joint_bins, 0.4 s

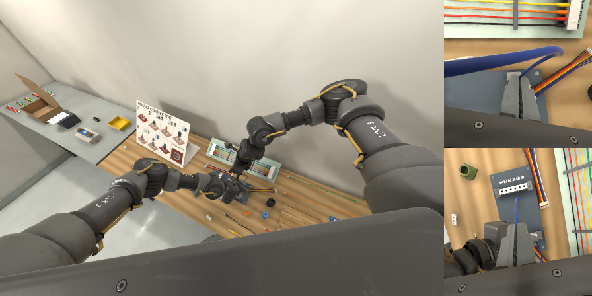R joints 83 25 -116 113 -50 -24 115, 448 -112 198, 15 23 -96, 83 -56 0, 2. L joints 53 -6 -118 75 -9 -43 93, 427 -168 65, 43 -49 -76, -75 -66 0, 2. Torso joints 922. Base. Camera 122 -10 829, 59 -8 -80, -14 -99 0

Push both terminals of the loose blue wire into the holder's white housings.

128 128 128 128 128 128 128 0 128 128 128 128 128 128 128 45 128 128 128 128
